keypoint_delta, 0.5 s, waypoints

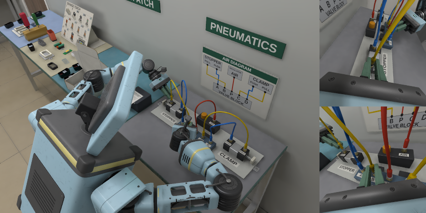R 83 957 871, 29 42 86, 95 -2 -31, 11. L -5 940 1072, 56 60 -58, -72 0 -70, 11. Base. Camera 1035, -5 69 73, 100 7 0

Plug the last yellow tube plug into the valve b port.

R501526501509503496488504503 L502530498505501509489502493 B500500500
